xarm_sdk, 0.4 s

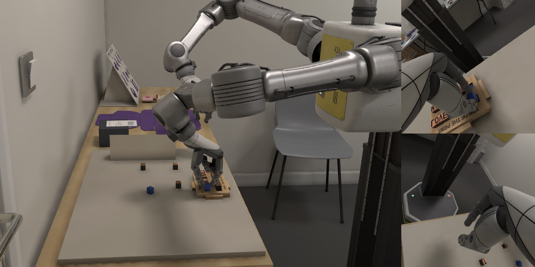R 464 -252 158, 0 0 -100, -71 71 0, 9, tips 16 33 134, 17 69 136, 7 48 80, -11 44 71. L 481 58 56, 0 0 -100, 100 0 0, 4, tips 16 -36 134, 17 -65 135, 7 -47 74, -11 -45 65. Base. Camera 646 1223 577, -11 -95 -31, -99 11 3
right.set_servo_cartesian([464.0, -252.2, 157.8, 179.9, 0.1, -135.0])
right.set_gripper_position(77)
right.move_thumb(15.6, 32.7, 134.1)
right.move_index(16.7, 68.8, 135.5)
right.move_middle(7.0, 47.6, 80.1)
right.move_ring(-10.6, 43.5, 70.9)
left.set_servo_cartesian([481.5, 58.2, 56.0, -179.7, -0.1, 90.1])
left.set_gripper_position(32)
left.move_thumb(16.1, -35.8, 133.9)
left.move_index(16.8, -64.9, 135.1)
left.move_middle(7.0, -47.1, 74.5)
left.move_ring(-10.7, -44.9, 65.3)
base.move(0.0, 0.0, 0.0)

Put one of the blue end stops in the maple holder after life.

right.set_servo_cartesian([464.0, -252.0, 157.8, 179.9, 0.1, -135.0])
right.move_thumb(15.5, 32.2, 134.0)
right.move_index(16.2, 67.9, 135.7)
right.move_middle(6.9, 47.6, 80.3)
right.move_ring(-10.6, 43.6, 70.5)
left.set_servo_cartesian([481.5, 58.7, 48.0, -179.7, -0.1, 90.2])
left.set_gripper_position(0)
left.move_thumb(16.1, -38.8, 133.2)
left.move_index(16.9, -61.9, 134.3)
left.move_middle(6.9, -47.0, 74.2)
left.move_ring(-10.6, -44.9, 65.2)
base.move(0.0, 0.1, 0.0)
